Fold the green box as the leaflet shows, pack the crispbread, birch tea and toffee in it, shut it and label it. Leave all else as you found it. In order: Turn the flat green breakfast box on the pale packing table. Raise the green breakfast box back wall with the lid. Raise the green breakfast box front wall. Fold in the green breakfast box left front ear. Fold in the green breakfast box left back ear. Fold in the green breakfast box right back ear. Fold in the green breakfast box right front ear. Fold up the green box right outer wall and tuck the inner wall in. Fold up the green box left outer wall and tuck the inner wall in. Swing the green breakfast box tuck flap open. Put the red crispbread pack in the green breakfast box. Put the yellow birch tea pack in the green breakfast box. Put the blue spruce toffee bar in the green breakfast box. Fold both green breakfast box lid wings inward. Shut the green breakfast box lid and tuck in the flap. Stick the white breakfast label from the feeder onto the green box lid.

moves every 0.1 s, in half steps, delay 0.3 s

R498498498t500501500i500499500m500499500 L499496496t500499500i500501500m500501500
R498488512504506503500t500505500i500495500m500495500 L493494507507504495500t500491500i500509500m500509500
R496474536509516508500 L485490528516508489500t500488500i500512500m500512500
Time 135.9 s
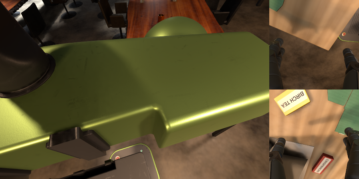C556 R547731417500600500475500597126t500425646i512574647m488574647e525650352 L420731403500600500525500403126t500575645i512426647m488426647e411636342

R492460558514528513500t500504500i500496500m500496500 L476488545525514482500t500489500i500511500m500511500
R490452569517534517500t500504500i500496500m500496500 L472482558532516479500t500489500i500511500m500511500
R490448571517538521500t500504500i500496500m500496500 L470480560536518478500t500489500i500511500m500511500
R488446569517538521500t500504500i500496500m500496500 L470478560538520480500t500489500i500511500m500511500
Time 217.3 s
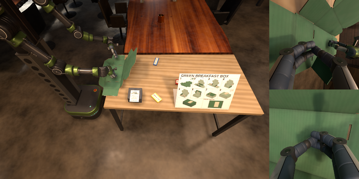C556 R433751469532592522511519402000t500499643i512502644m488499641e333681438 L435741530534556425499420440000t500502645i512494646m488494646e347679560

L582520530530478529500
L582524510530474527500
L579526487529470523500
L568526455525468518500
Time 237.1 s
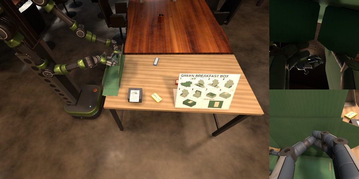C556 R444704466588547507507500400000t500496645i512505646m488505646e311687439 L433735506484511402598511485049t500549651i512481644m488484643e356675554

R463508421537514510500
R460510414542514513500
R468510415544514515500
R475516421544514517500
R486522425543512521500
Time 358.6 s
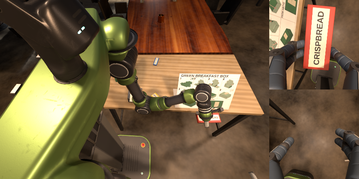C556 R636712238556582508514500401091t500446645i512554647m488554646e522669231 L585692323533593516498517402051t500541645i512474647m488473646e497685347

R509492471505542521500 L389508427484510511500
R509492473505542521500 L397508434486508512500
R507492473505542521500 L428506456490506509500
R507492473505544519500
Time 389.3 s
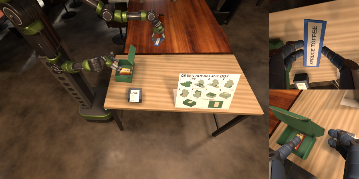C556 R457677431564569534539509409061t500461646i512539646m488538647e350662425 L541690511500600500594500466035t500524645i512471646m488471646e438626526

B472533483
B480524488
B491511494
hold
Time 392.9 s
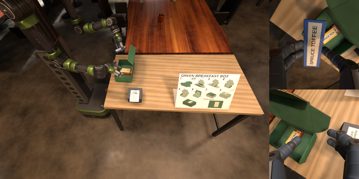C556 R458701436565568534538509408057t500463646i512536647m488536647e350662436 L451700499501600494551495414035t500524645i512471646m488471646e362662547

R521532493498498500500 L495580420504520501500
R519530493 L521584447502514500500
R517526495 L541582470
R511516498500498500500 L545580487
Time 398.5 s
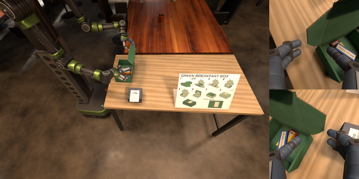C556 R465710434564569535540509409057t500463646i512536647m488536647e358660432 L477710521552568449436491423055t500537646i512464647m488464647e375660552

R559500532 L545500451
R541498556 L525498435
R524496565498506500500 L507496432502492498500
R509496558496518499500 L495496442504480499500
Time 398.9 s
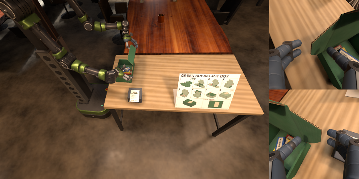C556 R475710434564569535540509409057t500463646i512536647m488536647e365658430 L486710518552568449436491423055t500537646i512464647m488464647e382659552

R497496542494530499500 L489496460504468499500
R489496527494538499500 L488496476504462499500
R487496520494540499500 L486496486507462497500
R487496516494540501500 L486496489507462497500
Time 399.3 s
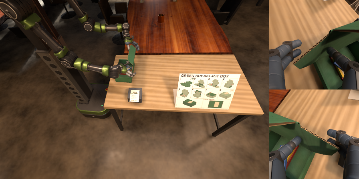C556 R479710444566569528532507406057t500462646i512536647m488537647e365659433 L488710507556569455444492418055t500537646i512464647m488464647e380659549

R489496514496532499500t500501500m500496500 L487496492504470499500
R492496509496520499500t500503500i500498500m500497500 L491496494502480498500
Rt500506499i500495500m500494500 L494498497m500503500
R497498504500504500500t500509498i500493499m500491499 Lm500504500
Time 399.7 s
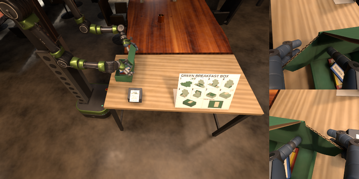C556 R478710447570570510511504401059t500463646i512536647m488540646e355661437 L486710505565570470462496407057t500537646i512464647m488462647e371661548

Rt500506499i500496499m500493500
Rt500501500i500499500m500495500 Lm500505500
Rt500497500i500502500m500497500
R498500502498502500500t500498500m500496500 L496498499500498500500t500496500i500504500m500502500
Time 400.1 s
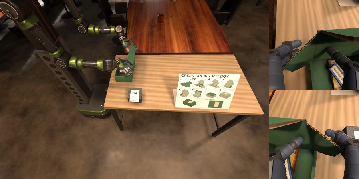C556 R477710447571570507507504400048t500470644i512531646m488538646e354661438 L485710505566570473466496406057t500537646i512464647m488462647e369661548

R494500501498512500500t500507499i500495499m500490499 L494498501502490500500t500495500i500505500m500499500
R490498500496522499500t500517496i500487498m500483498 L490498500504478501500t500495500i500505500
R489498506496528499500t500520494i500485497m500481497 L488498498504472499500t500495500i500505500
R488498510494530501500t500517494i500485496m500481496 L487498494506470499500t500495500i500505500
R489498516496524501500t500515495i500485496m500482496 L486498489504474499500t500495500i500505500
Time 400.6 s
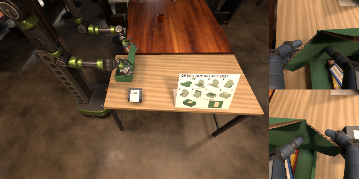C556 R477710447571570505505503400049t500469644i512531646m488537646e353661438 L485709505567570475468496405053t500535646i512467647m488462647e368662548

R487498520496518499500i500488498m500485497 L484498487504480499500t500495500i500505500
R483500517498512500500t500508499i500491499m500487498 L479498490502488498500t500495500i500505500
R480498513498510500500t500508499i500493499m500486497 L477498494502492498500t500495500i500505500m500501500
R476500510500508500500t500508499i500492498m500486496 L474498496500494500500t500495500i500501500m500501500
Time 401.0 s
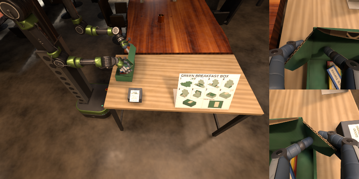C556 R475709448570571491488500401006t500492638i512511641m488518643e347662440 L483709504570571489484499401044t500528646i512473647m488460647e362662548

R474500512500506500500t500509497i500491497m500485495 L472498495500494500500t500495500
R476502510500504500500t500510496i500490496m500485495 L474500496t500495500
R478502511i500489496 L476500496t500495500i500502499m500501500
R482502509500502500500t500510495i500488495m500485494 L481500495502498500500t500495500i500502499
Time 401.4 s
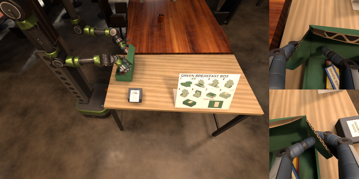C556 R472709450570570487482499402000t500495639i512508643m488515644e343662440 L480709503571570493489500401038t500522646i512474647m488460647e359662548

R485502508500504500500t500511495i500487495m500485494 L485500495502496500500t500495500i500502499
R489502506 L487500496t500495500i500502499
R489502506500502502500m500485494 Lt500495500i500502499
Ri500486494 L492500499t500495500i500502499
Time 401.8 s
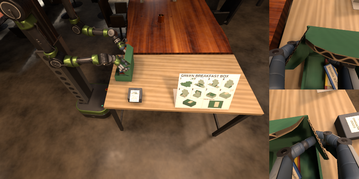C556 R469709452570570485481499402000t500496640i512508643m488513645e341662440 L477709503571570494491500400034t500517646i512472647m488460646e356662549

Rt500512494m500484494 Lt500495500i500501499
Lt500494500
Lt500493496i500508498m500507499
Lt500486491i500515496m500515498
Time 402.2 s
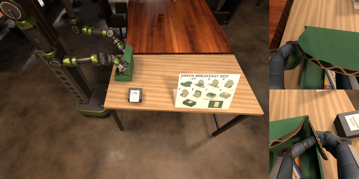C556 R468709452570570484479499402000t500496640i512508644m488513645e339662440 L475709503571570496493501400029t500511646i512470647m488460646e355662549

Lt500481487i500521494m500520497
Lt500486491
Lt500492496i500519495m500514497
Li500518495m500511497
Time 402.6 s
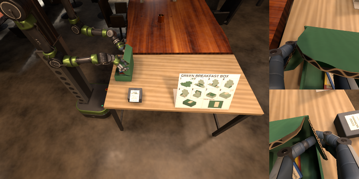C556 R468709452570570484479499402000t500496640i512508644m488513646e339662440 L475710503571570496493501400011t500498640i512473646m488466646e355662550

Lt500495499m500511498
Lt500494498i500518495
Lt500493497m500511497
Li500520494m500513497
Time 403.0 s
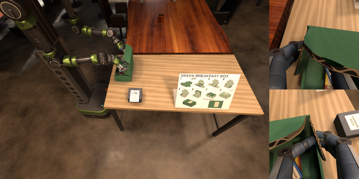C556 R468709452570570484479499402000t500496640i512508644m488513646e339662440 L475710503571570496493501400000t500490636i512478645m488474645e355662550

Lt500493496i500520493m500513496
R499504504500494500500 L499500492
R501508508500488500500 L502504488500504500500
R500510512500478500500 L500506486499506496500
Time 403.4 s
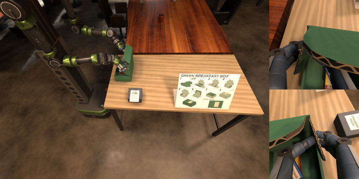C556 R468709452570570484479499402000t500496641i512508644m488512646e339662440 L475710503571570496493501400000t500489637i512477646m488474646e355662550

R500510512502466502500i500484493m500486494 L496508485498508488500i500521493
R494512511501462494500 L488510488496510477500i500522492
R484516510503464482500i500481491m500489495 L477514490493508470500i500523492m500513497
R474520510505470472500 L469516493491508466500i500525491m500512497
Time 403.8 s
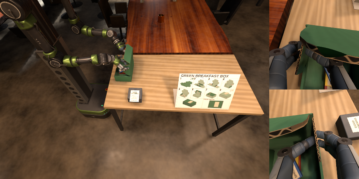C556 R468709454571569490488498401000t500496641i512511645m488511645e341662440 L475710502573568495492501400000t500489637i512476647m488474645e355662550

R466524511506474464500i500483494m500488495 L462518496492506464500t500493495
R466526511508476463500 L462520498492506462500
R466528509509476461500 L464522498492506460500t500492495m500511498
R470530509511478461500 L468524497492506460500
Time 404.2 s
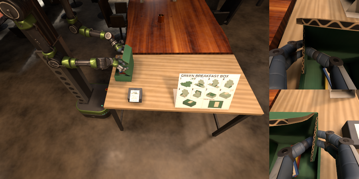C556 R465710454581559504506500400000t500496641i512513645m488510644e336662440 L472710502584553490488500401000t500489637i512473647m488474645e348662552

R472532510511480461500 L470526497494504463500
R472532510513484460500 L472526497494502463500t500492494i500528490
R472534511513490460500 L472526497492502460500
R474536512513494458500 L474528498492502460500
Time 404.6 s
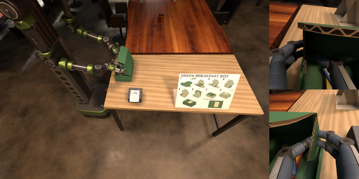C556 R459713455591538516517502401000t500495641i512514645m488511645e332662441 L466713502594533487486499401000t500489638i512473647m488474645e342661554

R476538512513496458500 L476526498492502460500t500493495i500525492m500513496
R478538511513496458500 L480526499492502460500
R480536511513496460500 L482524497492502460500
R485528508510496467500 L486516498495502469500
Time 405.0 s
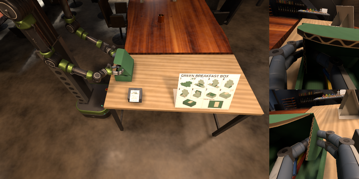C556 R454717455597513521520505402000t500495642i512513645m488512645e335662441 L461717503598511486486498401000t500489638i512472647m488474646e344662554

R491518507 L490506496497500479500
R495508505503498492500
L497496495
hold
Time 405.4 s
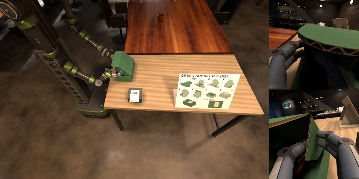C556 R452722456597493521522506403000t500495642i512512645m488512645e345662439 L459721503599493486486497401000t500489638i512473647m488474645e351662551

Li500524493
R499502506500496500500t500510494i500487495m500489496
Rt500504498i500496499m500496499
Rt500499500i500501500m500501500
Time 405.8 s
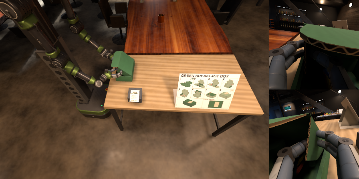C556 R452722456597492521521507403000t500495642i512512645m488512645e346662439 L459721503599492487486497401000t500490638i512473647m488474645e352662551

Rt500498500i500502500m500502500
R499500506t500497500i500502500m500503500 Lt500492494
Rt500496500i500501499m500503499 Li500520493
Rt500484502i500509499m500512500
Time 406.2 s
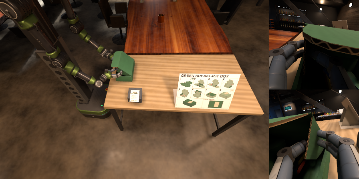C556 R452722456597492522522506403006t500493642i512517646m488515646e347662439 L459721503599492486486497401000t500490638i512475647m488474645e352662551

Rt500480503i500515500m500518501
Rt500483503i500515500m500519501
Rt500490501i500511500m500514500 Lt500490494i500520494m500513497
Rt500495500i500501500m500505500
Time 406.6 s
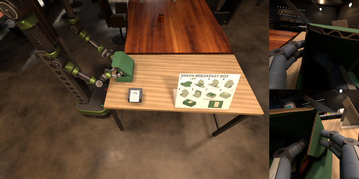C556 R452722457597492522523506403024t500483644i512524646m488523646e347662439 L459720503599492486486497401000t500490638i512476647m488475645e352662551

Ri500496500m500495500
Rm500492500 Lt500488492i500520493
hold
R498498498
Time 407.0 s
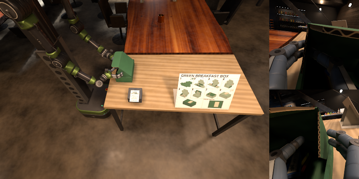C556 R452722457597492523523507403050t500469645i512535646m488539646e347662439 L459720503599492486486497401000t500491639i512477647m488475645e352662551

R499500496
R497500493m500497500
R474500496m500498500
R449502500m500499500
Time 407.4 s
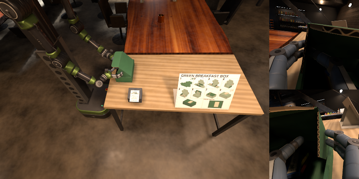C556 R452722457597492522523506403046t500469645i512531646m488532646e347662439 L459720503599491486486497401000t500490639i512477647m488475645e352662551

R423504501
R412502491
R417502460
R432498432500498498500
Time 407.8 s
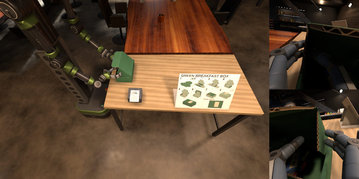C556 R445723456597492523523507403045t500469645i512531646m488530646e341662440 L459720503599491486486497401000t500490639i512477647m488475645e352662551

R446496446500488500500
R452494486498474502500
R457494537498462502500
R461494573497456504500
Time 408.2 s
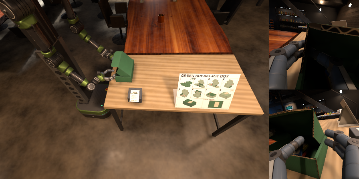C556 R433723448597492524525506403045t500469645i512531646m488530646e334662443 L459720503599491486486497401000t500490639i512477647m488475645e352662551

R458498592497454506500
R453502598497454508500
R446506594494454509500
R438512589494454513500
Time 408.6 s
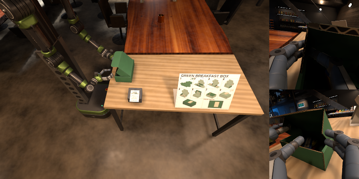C556 R426722458589494546546506412045t500469645i512531646m488530646e334662443 L459720503599491486486497401000t500490639i512477647m488475645e352662551

R429518583491454517500 Lt500492495i500516495m500508498
R422526578491456519500 Lt500493496i500515496m500507499
R417530569488458520500
R413536562486460522500
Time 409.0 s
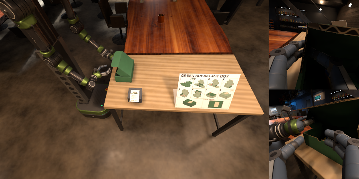C556 R416724474573502568567507427045t500469645i512531646m488530646e331662443 L459720503599491486486497401000t500490639i512477647m488475645e352662551

R408538554484462526500
R403540547481464527500
R402538538478464525500
R401536532476464522500
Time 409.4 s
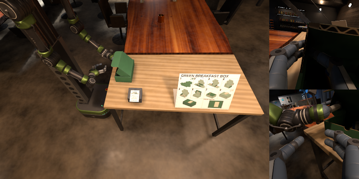C556 R401730485554516582582512444045t500469645i512531646m488530646e327662443 L459720503599491486486497401000t500491639i512477648m488475646e352662551

R405532523474464520500
R408526517471466517500
R417518510469466513500
R426510504468466509500
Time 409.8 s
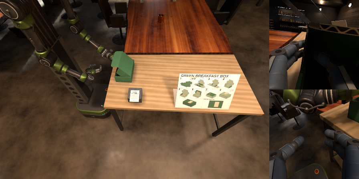C556 R386736491536532588589517457045t500469645i512531646m488530646e322661443 L459720503599491486486497401000t500491639i512477648m488475646e352662551

R441500498469464503500 Lt500492494i500515495
R454492496468464499500
R469484493467466492500
R481476493467466488500
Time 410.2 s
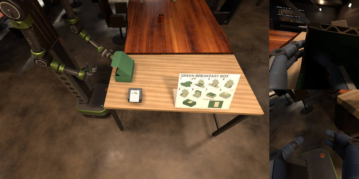C556 R371740492513551585595517475045t500469645i512531646m488530646e314659440 L459720503599491486486497401000t500491639i512477648m488475646e352662551

R497470491468468485500
R512468492469470481500
R526464492467474478500
R538462492465478476500
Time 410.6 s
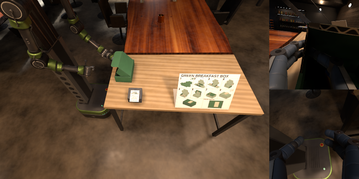C556 R367738491502565576599510489045t500469645i512531646m488530646e311658436 L459720503599491486486497401000t500491639i512477648m488475646e352662551

R552460494466484472500
R566458495466488470500
R578456497467494468500
R588454496467498466500
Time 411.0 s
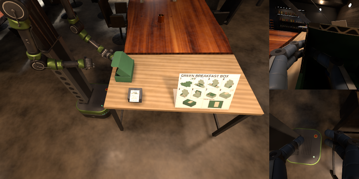C556 R372731489501580560600495505045t500469645i512531646m488530646e312658431 L459720503599491486486497401000t500491639i512477648m488475646e352662551

R596454498467504464500
R602454499469508464500
R608452500471512465500
R610450498471516465500
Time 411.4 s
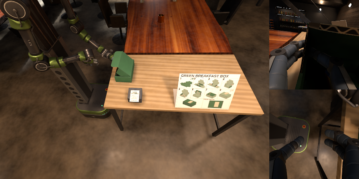C556 R385725488514588546597480510045t500469645i512531646m488530646e316659430 L459720503599491486486497401000t500491639i512477648m488475646e352662551

R610444496476522463500
R606440495478526464500
R604436495482528464500
R605434493484528465500
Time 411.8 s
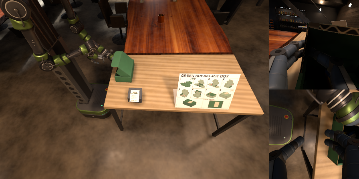C556 R406716487537589526591460507045t500469645i512531646m488530646e326661433 L459720503599491486486497401000t500491639i512477648m488475646e352662551

R605434493484528465500
R605436493484530465500
R605438493484530465500
R598448494485528467500
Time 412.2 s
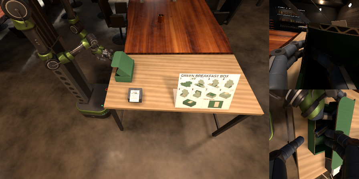C556 R425705485558581510582442498045t500469645i512531646m488530646e334662437 L459720503599491486486497401000t500491639i512477648m488475646e352662551

R572482496488520474500
R539518496
R512530498
Lt500489493i500517494m500509498
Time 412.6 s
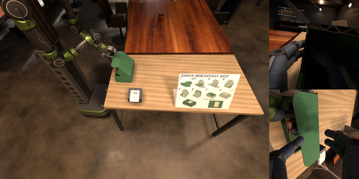C556 R442696484572569493569428492045t500469645i512531646m488530646e342662442 L459720503599491486486497401000t500491639i512477648m488475646e352662551

Lt500491494i500515495m500507498
Rt500499501
Rt500498501
hold
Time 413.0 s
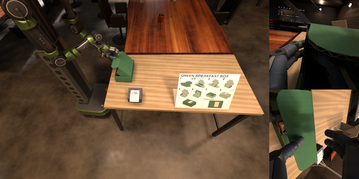C556 R444700484574567490566426492044t500470645i512531646m488530646e342662442 L459720503599491486486497401000t500491639i512477648m488475646e352662551

hold
hold
Rt500498500 Lt500495497i500508498m500503499
Lt500501500i500501500m500501500
Rt500497500 Lt500502500i500499500m500499500
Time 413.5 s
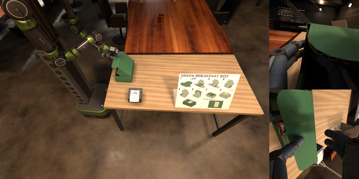C556 R444700484574567491566426492045t500469645i512531646m488530646e342662442 L459720503599491486486497401000t500491639i512476648m488474646e352662551

Lt500503500i500497500m500497500
Lt500503500i500496499m500496500
Lt500515503i500493499m500492500
Lt500522504i500495499m500492500
Rt500498501 Lt500524505i500500499m500496501
Lt500518503i500504499m500501500
Lt500511502i500506500m500505500
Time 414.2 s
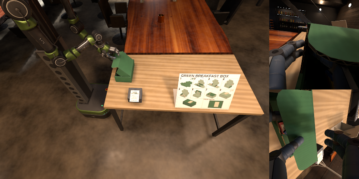C556 R444700484574567491566426492046t500468645i512531646m488530646e342662442 L459720503599491486486497401020t500506642i512470647m488467646e352662551

L498498502m500506500
L499498506i500503500m500507500
L500500510m500506500
L500500512
